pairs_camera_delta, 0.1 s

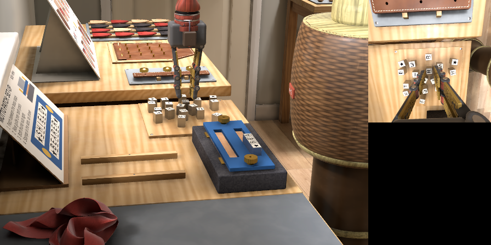R 5 -86 1605, -1 93 36, 98 -5 17, 25. Camera 555, 1 -93 -36

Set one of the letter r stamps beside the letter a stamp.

position x=-1 y=+0 z=+0 rotation rx=+0.1 ry=+0.0 rz=+0.0
